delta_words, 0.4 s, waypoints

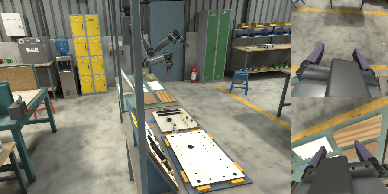R 242 576 2145, 0 100 0, 4 0 -100, 94. L 485 304 2378, 69 72 9, 6 7 -100, 94. Base. Camera 821, -1 37 93, 100 4 0

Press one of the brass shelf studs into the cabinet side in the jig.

R near 1 L right 0 B524394535
